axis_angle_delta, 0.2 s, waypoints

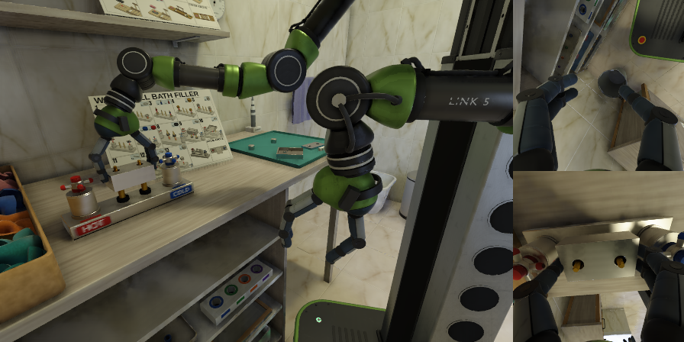R 650 84 107, 1 -2 -100, -50 -87 2, 94, tips 0 -55 145, 12 56 147, -12 56 147. L 210 221 52, 37 -1 -93, -93 0 -37, 60, tips 0 39 145, 12 -38 146, -12 -38 146. Base. Camera 219 562 314, 21 -91 -36, -98 -22 -2

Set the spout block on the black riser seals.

right position: -0.1 -0.1 -0.7; rotation: -0.98 0.17 0.05 0.1; gripper: 7.9; thumb: 0.0 3.2 -0.2; index: 0.0 -2.6 0.0; middle: 0.0 -2.5 0.0
left position: 0.0 0.0 0.0; rotation: 0.92 -0.38 -0.01 0.1; gripper: 6.0; thumb: 0.0 0.0 0.0; index: 0.0 -0.1 0.0; middle: 0.0 -0.1 0.0
base: 0.0 0.0 0.0
